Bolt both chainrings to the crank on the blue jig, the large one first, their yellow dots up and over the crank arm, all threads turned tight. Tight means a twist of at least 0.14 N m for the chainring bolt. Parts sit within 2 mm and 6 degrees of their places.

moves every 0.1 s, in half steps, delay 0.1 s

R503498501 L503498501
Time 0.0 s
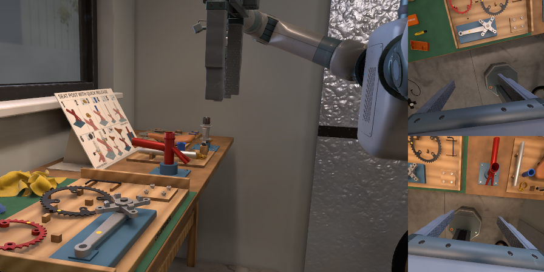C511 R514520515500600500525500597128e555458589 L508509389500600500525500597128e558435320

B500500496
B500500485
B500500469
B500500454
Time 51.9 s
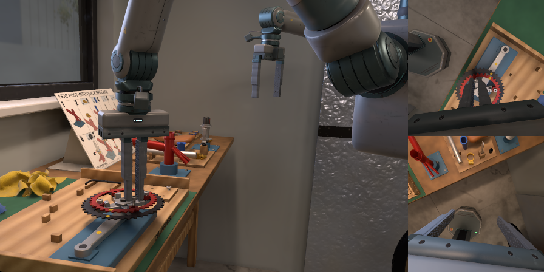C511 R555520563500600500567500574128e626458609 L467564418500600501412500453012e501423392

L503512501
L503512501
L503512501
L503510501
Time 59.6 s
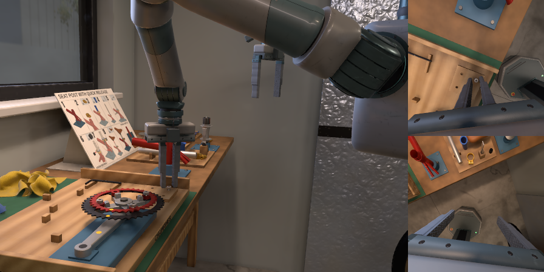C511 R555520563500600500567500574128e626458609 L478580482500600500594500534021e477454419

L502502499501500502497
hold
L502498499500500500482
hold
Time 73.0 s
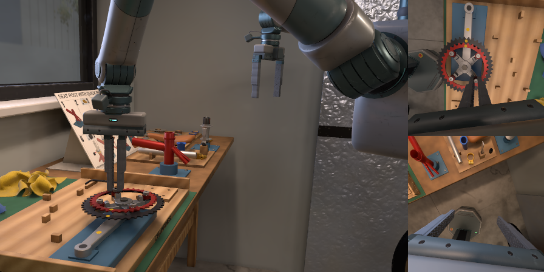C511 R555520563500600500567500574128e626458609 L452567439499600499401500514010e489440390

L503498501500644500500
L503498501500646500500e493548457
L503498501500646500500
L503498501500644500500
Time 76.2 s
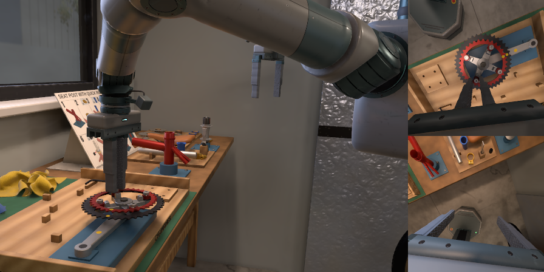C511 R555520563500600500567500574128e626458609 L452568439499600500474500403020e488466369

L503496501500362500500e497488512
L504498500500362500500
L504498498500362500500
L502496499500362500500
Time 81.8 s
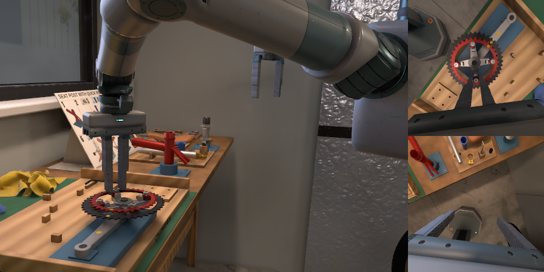C511 R555520563500600500567500574128e626458609 L452568440500600500420500439020e488468368

L504496500500412500500
L503496501501380502500
L503498501501366502500
L502498499500364500500e497490508
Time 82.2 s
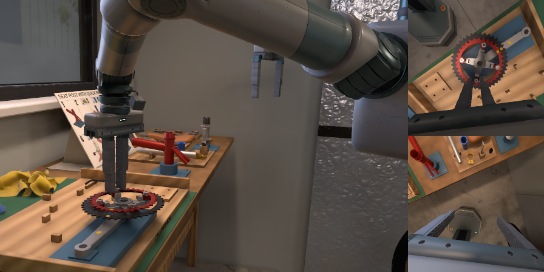C511 R555520563500600500567500574128e626458609 L452567440500600500458500409020e488467369

L504498498500362500500
L504498498500362500500
L504498498500362500500
L503496501500362500500
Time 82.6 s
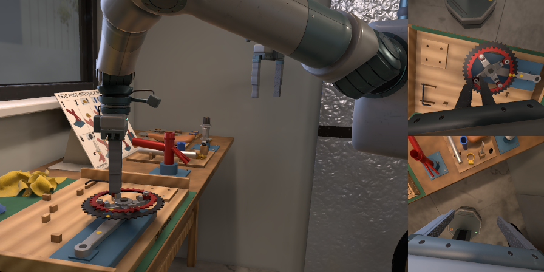C511 R555520563500600500567500574128e626458609 L452568439500600500535500406020e488465370

L503496501501360502500
L503496501501360502500
L504498498500360500500
L502496499502362499500
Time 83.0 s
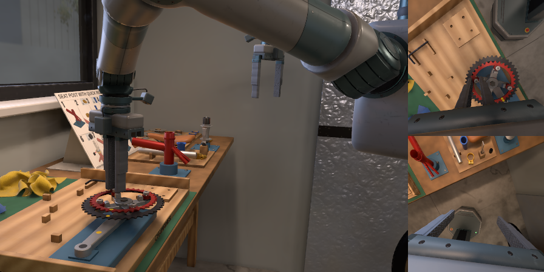C511 R555520563500600500567500574128e626458609 L452568440499600500592501460020e488462372

L502496499502362499500
L503496501500362500500
L504498500500362500500e497482517
L504498500500362500500
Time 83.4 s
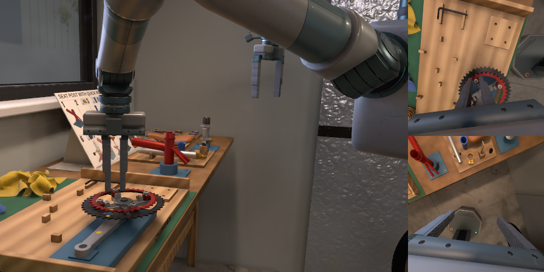C511 R555520562500600500567500574128e626458609 L452568440500600500593500538020e488459374

L502498499501360502500
L502496499501360502500
L502496499500360500500
L504496500502362499500
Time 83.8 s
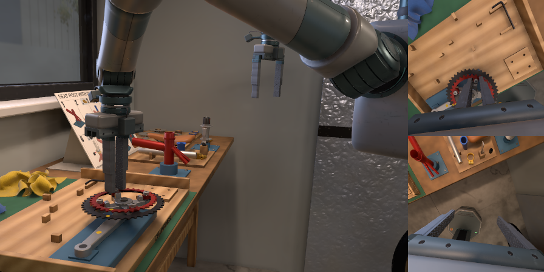C511 R555520563500600500567500574128e626458609 L452568439499600500528500596020e488455376

L503496501502370499500
L503498501500406500500
L502496499500448500500
hold
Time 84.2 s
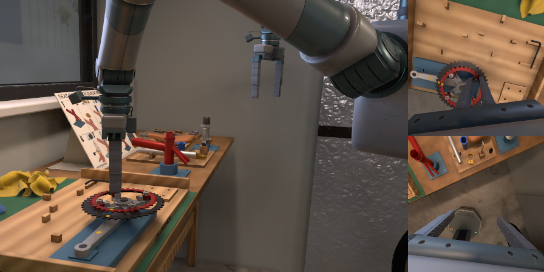C511 R555520563500600500567500574128e626458609 L452567440500600500471500596020e488451379

L504496498501496502480
hold
L503498501
L503498501500500500500
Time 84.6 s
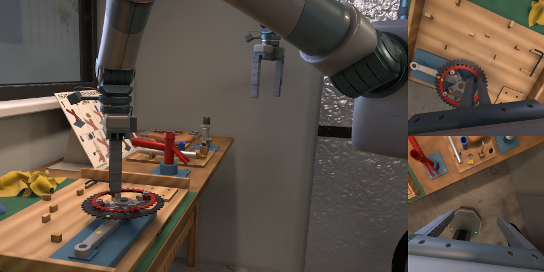C511 R555520562500600500567500574128e626458609 L452567439499600500467500594011e488451379

hold
hold
L503498501500544500500
L503498501500588500500
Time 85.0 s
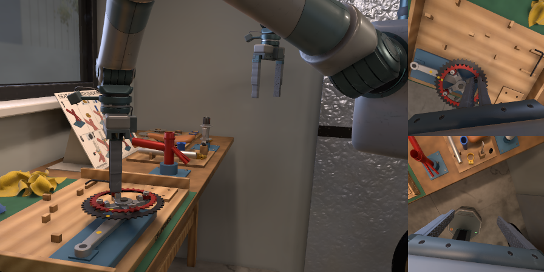C511 R555520563500600500567500574128e626458609 L452567439499600500471500596010e488452379

L503498501500624500500
L503498501500634500500
L503498501500638500500
L503498501500638500500
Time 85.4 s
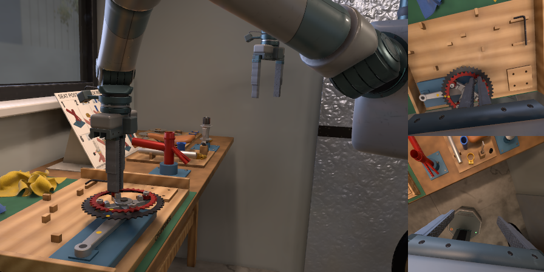C511 R555520562500600500567500574128e626458609 L452567439499600500543500590010e488457375

L503498501500638500500
L503498501500638500500
L503498501500638500500
L503498501498638501500
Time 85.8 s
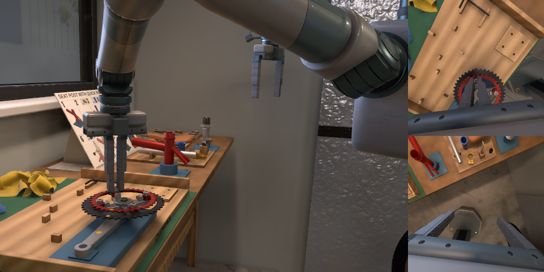C511 R555520563500600500567500574128e626458609 L452568439500600500594500533010e488461372

L503498501498638501500
L503498501500638500500
L503498501500638500500
L503496501500638500500
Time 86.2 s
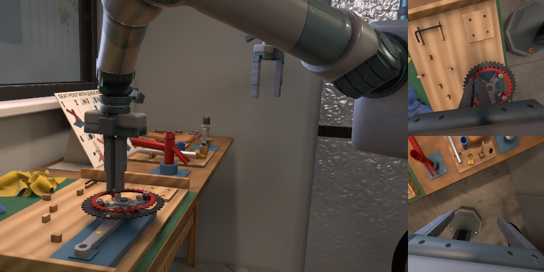C511 R555520563500600500567500574128e626458609 L452568439500600500590500456010e488464371

L503496501500638500500
L503496501500638500500
L503496501500638500500
L503496501500636500500
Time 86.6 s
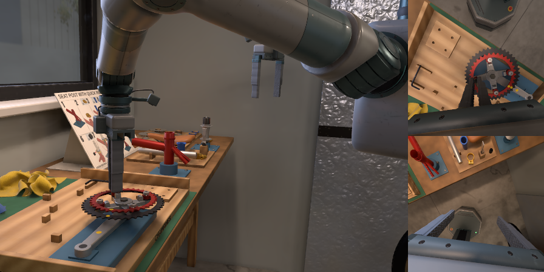C511 R555520562500600500567500574128e626458609 L452568439500600500521500402010e488466370

L503496501500628500500
L503496501500618500500
L503496501500598500500
L503496501500578500500
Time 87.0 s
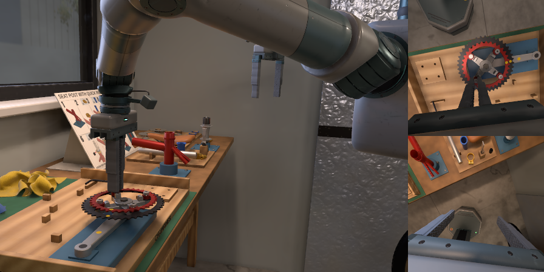C511 R555520562500600500567500574128e626458609 L452568439500600500464500407010e488467369

L503496501500550500500
hold
hold
hold
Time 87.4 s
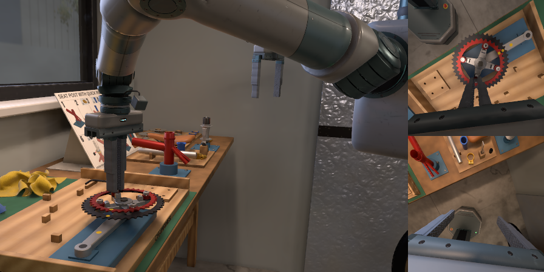C511 R555520563500600500567500574128e626458609 L452568439500600500446500416011e488467369

hold
L503496501501502502512
hold
hold
hold
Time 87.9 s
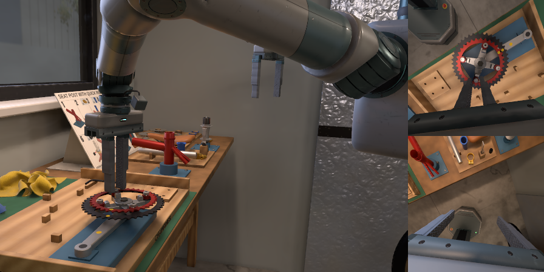C511 R555520563500600500567500574128e626458609 L452567440499600500445499417023e488468369

L504498498500498500500
L504496498500478500500
L504492500500452500500
L503488501500416500500
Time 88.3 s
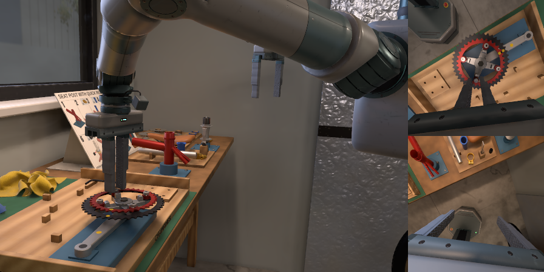C511 R555520563500600500567500574128e626458609 L452567439499600500454500411023e488467369

L503484501500386500500
L502482499500368500500e502486504
L504482498502360499500
L507486492502356499500
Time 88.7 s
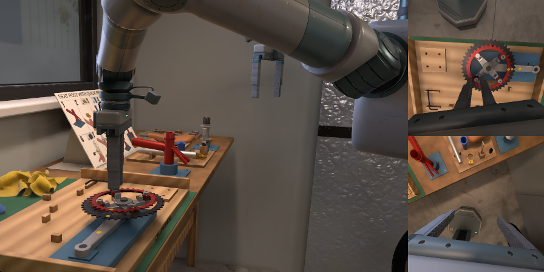C511 R555520563500600500567500574128e626458609 L452565440500600500521500402023e488465369

L513490485500356500500
L519492478500356500500
L522494472500356500500
L523496469500356500500
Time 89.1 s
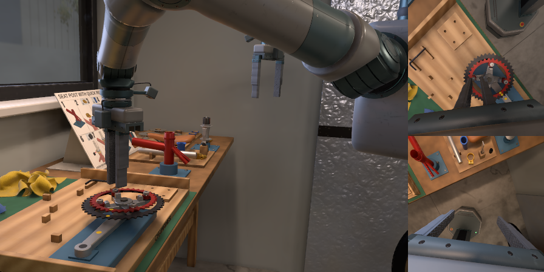C511 R555520563500600500567500574128e626458609 L455564436500600500591501459023e491465365

L523498469500356500500e518514467
L523498469500356500500
L523498469500354500500
L525498469500354500500
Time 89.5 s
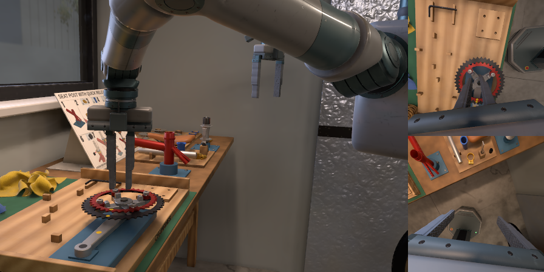C511 R555520562500600500567500574128e626458609 L458564432499600500595500530023e494468359

L525498469500356500500
L525498469502356499500
L525496469502356499500
L525496469502356499500e520478486
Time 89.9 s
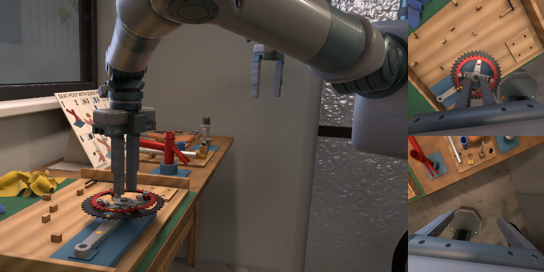C511 R555520563500600500567500574128e626458609 L461564426499600501542500591023e498471353

L525496469499356498500
L524498467499356498500
L525498469501356497500
L522498472502356499500
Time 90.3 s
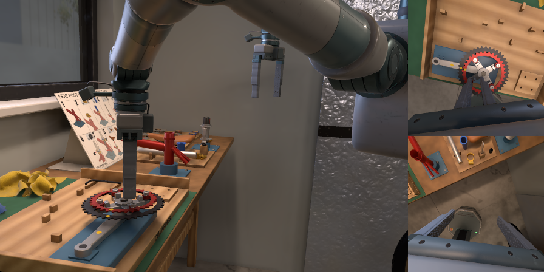C511 R555520563500600500567500574128e626458609 L465564421500600500452499588023e502463352

L520500476502356499500
L513502485500356500500
L507504492500362500500
L505504497500390500500e494488511
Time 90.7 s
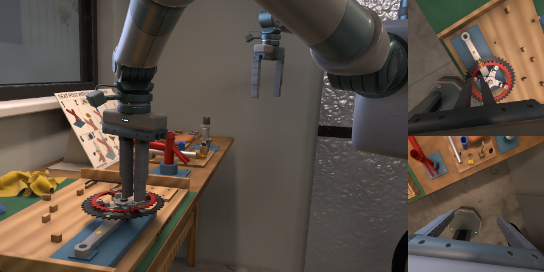C511 R555520562500600500567500574128e626458609 L467565418500600500406500534023e504458352

L502502499500424500500
L502500499500452500500
L502500499500464500500
L504500500500468500500
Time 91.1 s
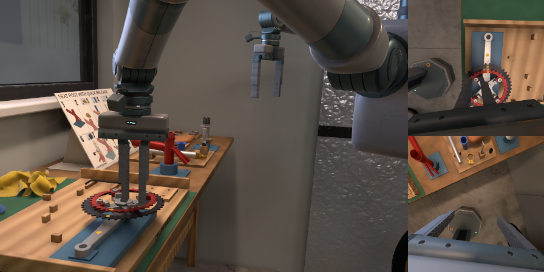C511 R555520563500600500567500574128e626458609 L467565418500600500400500497023e504456353

L504500500501468502500
L504500500501468502500
L504500498502466499500e494446540
L504500498502466499500e485384597
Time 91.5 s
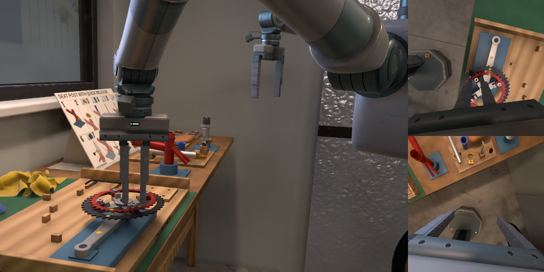C511 R555520562500600500567500574128e626458609 L467566418500600501403500476023e504454354

L502500499500464500500e480344652
L502498504500464500500e478358667
L500500504500464500500e481396654
L498502501501472502500e484438613
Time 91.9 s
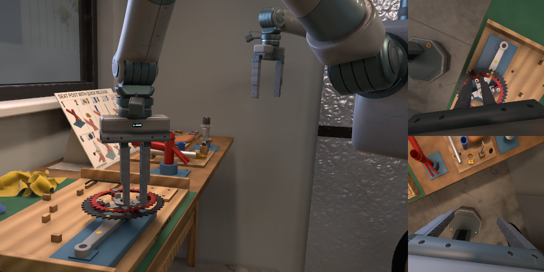C511 R555520563500600500567500574128e626458609 L467566418500600500409500458023e501431379

L499506498501482502500e487470572
hold
hold
hold
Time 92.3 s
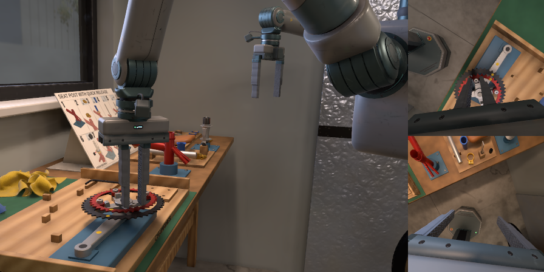C511 R555520562500600500567500574128e626458609 L467567418500600501413500451023e500426388

hold
L502500499500508500496
L502500499500516500477
L501500497
hold
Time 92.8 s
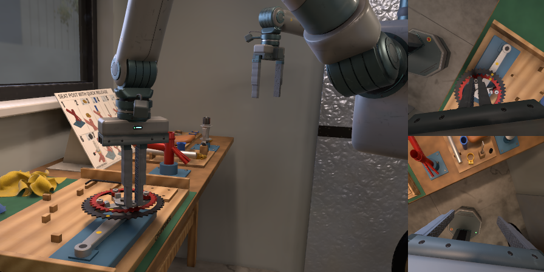C511 R555520563500600500567500574128e626458609 L467567418500600501410500456010e500427387

hold
L504500498498510501500
L504500498498548501500
L504500498498592501500e500530456
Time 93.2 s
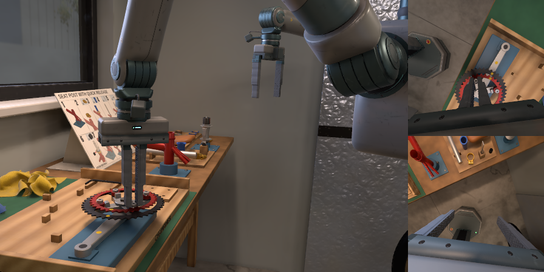C511 R555520563500600500567500574128e626458609 L467567418500600500408500460010e500428386

L504500498500624500500
L504500498500640500500e501550431
L504500498500644500500
L502500499498646501500
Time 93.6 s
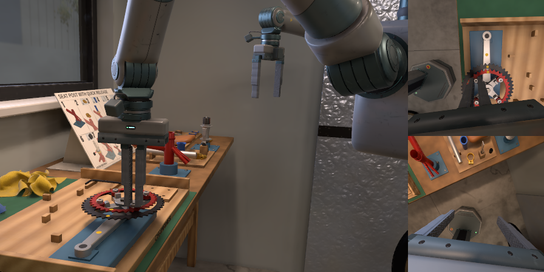C511 R555520563500600500567500574128e626458609 L467567418500600500407500537010e501434374

L502500499498646501500
L502500499498646501500e500548453
L502500499500646500500
L502500499500646500500e499542465
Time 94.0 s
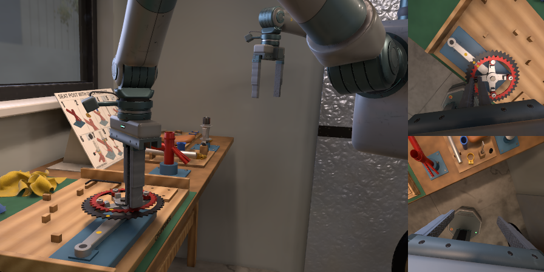C511 R555520562500600500567500574128e626458609 L467567418500600500455500589010e502442365

L502500499500646500500
L502500499500646500500
L502500499500646500500e499538474
L502500499498646501500
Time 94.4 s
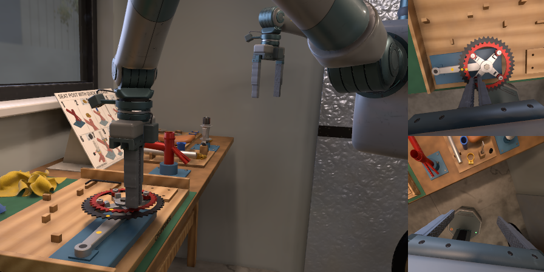C511 R555520563500600500567500574128e626458609 L467567418500600500536500593010e502448360

L502500499498646501500
L503500501500648500500
L503500501500646500500e499530483
L503500501500646500500
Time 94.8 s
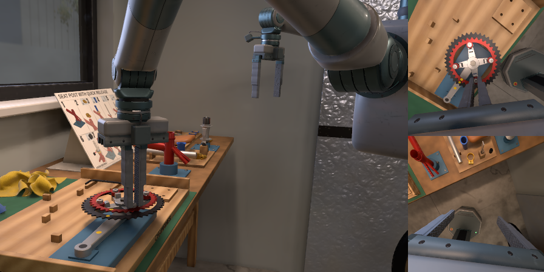C511 R555520562500600500567500574128e626458609 L467567418500600500593500536010e503453356

L503500501500646500500
L503500501500646500500
L503500501500646500500e498524490
L503500501500646500500
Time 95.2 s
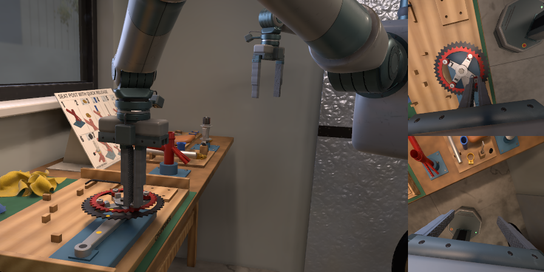C511 R555520562500600500567500574128e626458609 L467568418500600500584500446010e503457354

L503500501500648500500
L503500501500648500500
L504498500500646500500
L504498500500638500510e499518494
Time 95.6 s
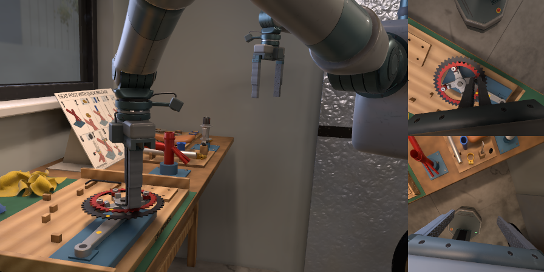C511 R555520563500600500567500574128e626458609 L467568418500600500526500403010e503459352

L504498500500600500500
hold
L503498501500520500500
L502498499500498500500
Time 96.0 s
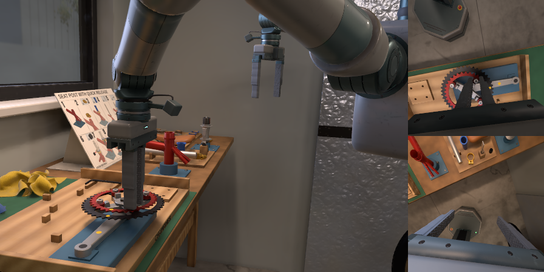C511 R555520563500600500567500574128e626458609 L467568418500600500473500404020e503460352

L502498499500456500500
L502498499500412500500
L503496501500380500500
L503496501501366502500e496486511
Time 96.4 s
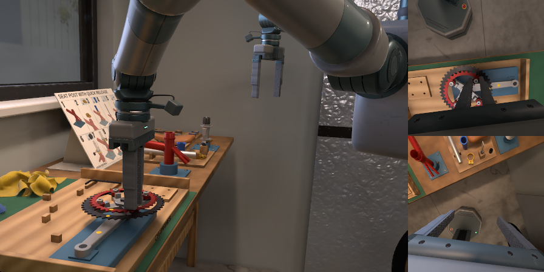C511 R555520563500600500567500574128e626458609 L467568418500600500501500400020e503460352

L503496501501362502500
L504498498500362500500
L504498498500362500500e493488514
L502498499500362500500
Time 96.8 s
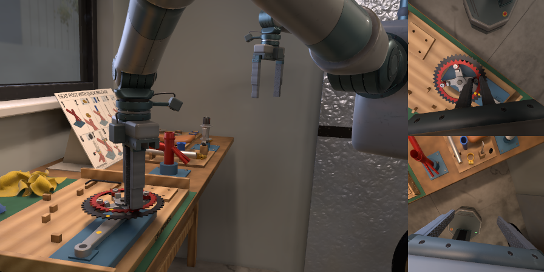C511 R555520563500600500567500574128e626458609 L467568418500600500572500430020e503457354

L502496499500362500500
L504498500500362500500e494482516
L504498500500360500500
L504498500500360500500
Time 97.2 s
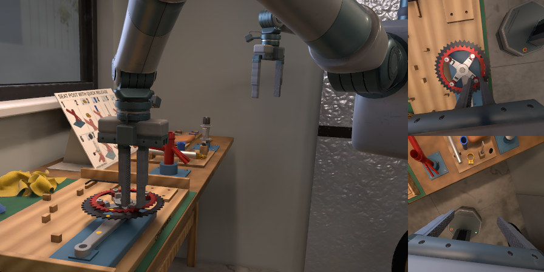C511 R555520563500600500567500574128e626458609 L467568418500600500600500503020e503454356

L503498501501360502500e494478520
L502498499501362502500
L502496499500362500500e494472525
L504496498502362499500
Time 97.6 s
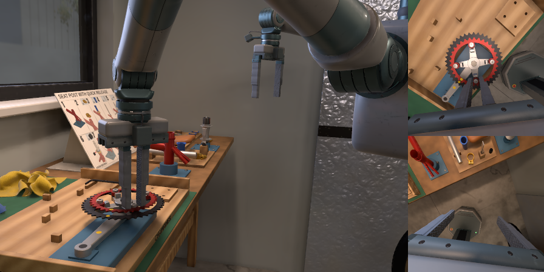C511 R555520563500600500567500574128e626458609 L467568418499600500568501574020e502449359

L502496499502362499500
L502498499500362500500
L503498501500360500500e492468535
L503498501500360500500
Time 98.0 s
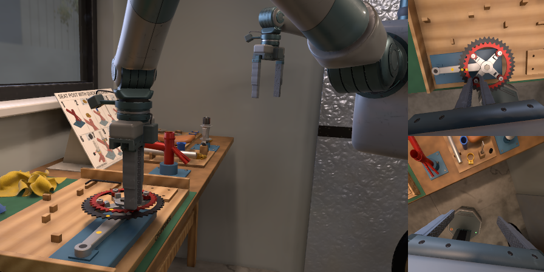C511 R555520563500600500567500574128e626458609 L467568418500600500495500600020e502444363

L504498500500362500500
L504498500501370502500e493464543
L502496499501406502500
hold
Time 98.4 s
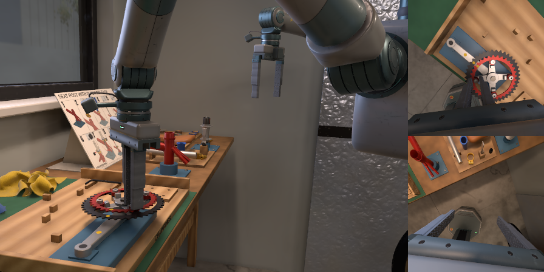C511 R555520563500600500567500574128e626458609 L467568418500600500426500567020e501438370

hold
L502498499500496500480
L503498501500498500500
hold
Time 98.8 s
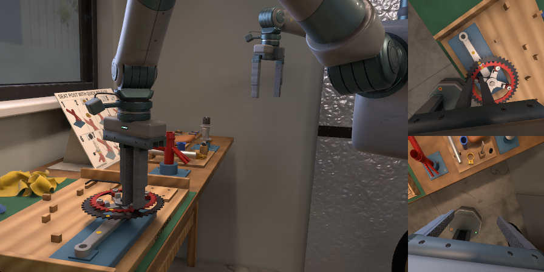C511 R555520562500600500567500574128e626458609 L467568418500600500417500556011e501438371

L503498501
hold
hold
L503498501500546500500
L503498501500594500500
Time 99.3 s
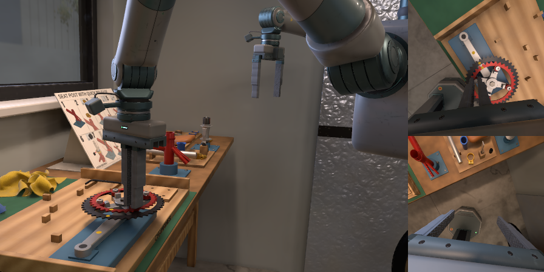C511 R555520563500600500567500574128e626458609 L467568418500600500417500556010e501438370

L503498501500630500500e501540460
L503498501500642500500
L503498501500644500500
L503498501500644500500e501538469
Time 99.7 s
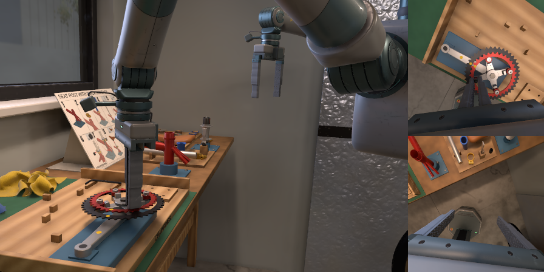C511 R555520562500600500567500574128e626458609 L467568418500600500474500597010e502444363

L503498501500644500500
L503498501500644500500
L504498500500644500500
L504498500500644500500e500530480
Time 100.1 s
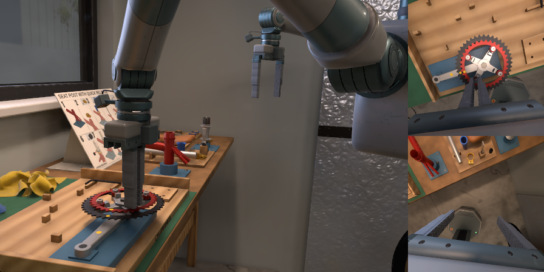C511 R555520563500600500567500574128e626458609 L467568418500600500554500584010e502450358

L504498500500644500500
L504498498500644500500
L502498499500644500500
L502496499500644500500e499524489
